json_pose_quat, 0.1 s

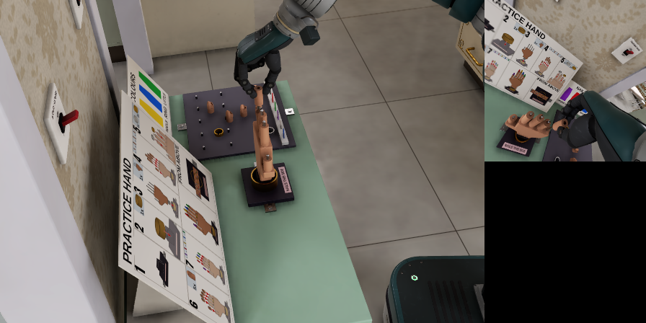R 562 -4 233, 1 -1 -100, 100 4 1, 7, tips 14 35 124, 24 57 125, 6 57 125, -10 43 56, -22 41 51. Base. Camera 527 902 905, 6 -72 -69, -100 -3 -6
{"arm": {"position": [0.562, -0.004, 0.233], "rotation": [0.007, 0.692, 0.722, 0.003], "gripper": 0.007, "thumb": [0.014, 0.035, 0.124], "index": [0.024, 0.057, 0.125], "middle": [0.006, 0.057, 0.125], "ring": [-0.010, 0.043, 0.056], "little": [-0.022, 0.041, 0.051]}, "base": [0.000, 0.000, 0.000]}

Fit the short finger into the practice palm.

{"arm": {"position": [0.563, -0.004, 0.230], "gripper": 0.000, "thumb": [0.016, 0.047, 0.120], "index": [0.022, 0.051, 0.123], "middle": [0.005, 0.052, 0.123], "little": [-0.021, 0.041, 0.051]}}
